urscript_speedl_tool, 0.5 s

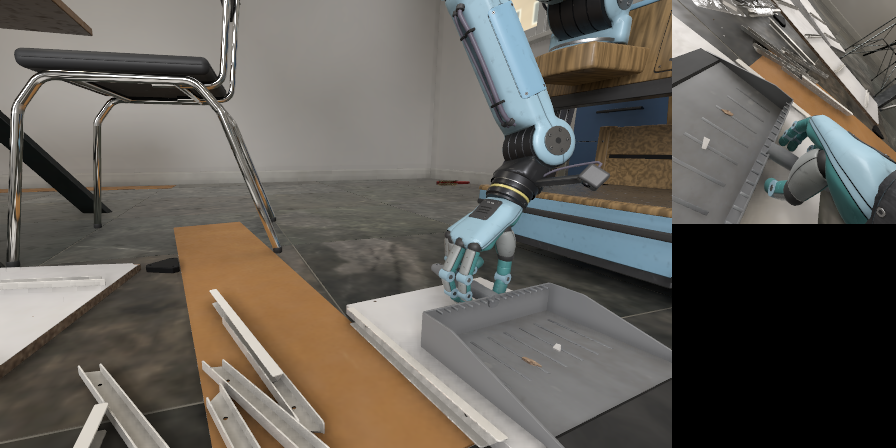R 214 203 479, 4 100 2, -91 4 -41, 51, tips 17 13 124, 22 79 125, 3 79 123, -9 31 80, -21 38 94. Camera 262, 0 21 98, 100 0 0

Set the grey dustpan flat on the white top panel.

speedl(in_tool([0.000, -0.001, -0.033, 0.00, 0.00, 0.00]), a=5)
rq_move(128)
set_thumb([0.000, 0.002, 0.000])
set_index([0.000, 0.000, 0.000])
set_middle([0.000, 0.000, 0.002])
set_ring([0.000, 0.000, 0.000])
set_little([0.000, 0.000, 0.000])
